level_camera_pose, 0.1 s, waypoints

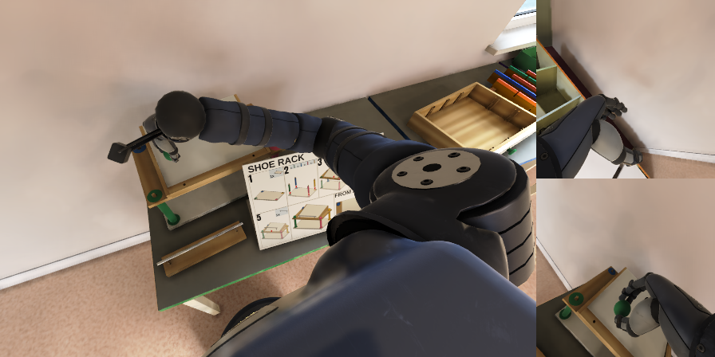R -232 430 362, -9 99 9, -68 -12 72, 25, tips 15 26 124, 24 65 125, 6 66 126, -10 42 56, -22 42 51. L -637 457 -121, -53 77 37, 63 64 -44, 78, tips 15 -1 124, 21 -93 126, 4 -93 125, -12 -94 122, -28 -95 107. Base. Head -40 56. Camera 765, 0 83 55, 100 0 0
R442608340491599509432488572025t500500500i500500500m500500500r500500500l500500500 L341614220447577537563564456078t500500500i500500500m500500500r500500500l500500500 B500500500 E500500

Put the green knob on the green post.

R437612338491599509432488572011t501513497i498494498m499493498l501499501 L341614220447577537563564457077m500501500l500500501 E501500
